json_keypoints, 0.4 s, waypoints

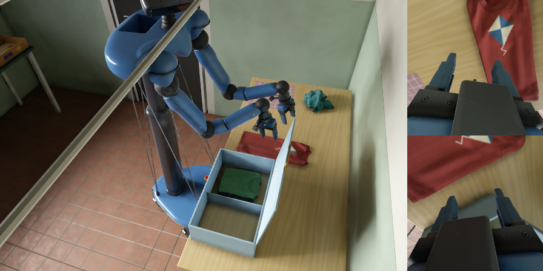R 540 19 197, 23 2 -97, 94 -26 22, 66. L 621 190 201, 27 1 -96, -50 -86 -14, 65. Base. Camera 679 -1268 1469, -27 66 -70, 94 32 -7
{"right": {"points": [512.4, 15.7, 314.2, 499.7, 29.9, 188.2, 580.3, 7.4, 206.8]}, "left": {"points": [589.5, 188.6, 317.0, 600.4, 153.2, 195.2, 642.5, 226.0, 207.4]}, "base": [0.0, 0.0, 0.000]}

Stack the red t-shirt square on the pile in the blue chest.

{"right": {"points": [532.9, 24.9, 266.9, 507.8, 34.9, 142.3, 591.5, 20.1, 153.8]}, "left": {"points": [576.1, 197.5, 270.2, 561.4, 171.0, 146.6, 630.3, 219.6, 157.2]}}
